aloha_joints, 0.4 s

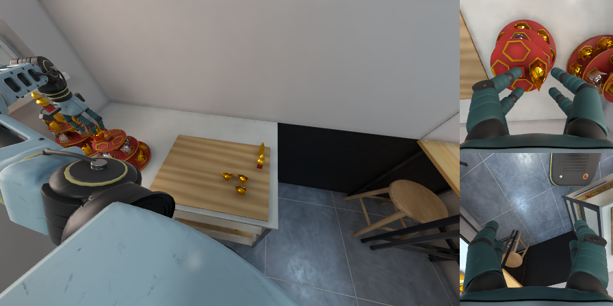R joints 137 102 -113 134 -80 112 126, 299 -367 1062, 0 0 -100, 0 100 0, 112, tips 19 -66 131, 19 66 131, -19 66 131, -19 -66 131. L joints 56 112 -79 57 -69 80 56, 158 766 973, 0 0 -100, -36 93 1, 43, tips 19 30 131, 19 -30 131, -19 -29 131, -19 29 131. Torso joints 702. Base. Head 36 52. Camera 112 46 1396, 50 36 -79, 59 -81 0
[0.984, 1.955, -1.377, 0.996, -1.200, 1.390, 0.969, 0.39, 0.019, 0.030, 0.131, 0.019, -0.030, 0.131, -0.019, -0.029, 0.131, -0.019, 0.029, 0.131, 2.385, 1.784, -1.966, 2.343, -1.394, 1.963, 2.199, 1.00, 0.019, -0.066, 0.131, 0.019, 0.066, 0.131, -0.019, 0.066, 0.131, -0.019, -0.066, 0.131, 0.702, 0.000, 0.000, 0.000, 0.627, 0.907]

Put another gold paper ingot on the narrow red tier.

[1.015, 2.136, -1.313, 1.470, -1.257, 1.382, 1.069, 0.38, 0.019, 0.030, 0.131, 0.019, -0.030, 0.131, -0.019, -0.030, 0.131, -0.019, 0.030, 0.131, 2.384, 1.785, -1.967, 2.343, -1.395, 1.962, 2.198, 1.00, 0.019, -0.066, 0.131, 0.019, 0.066, 0.131, -0.019, 0.066, 0.131, -0.019, -0.066, 0.131, 0.703, 0.000, 0.000, 0.000, 0.626, 0.908]
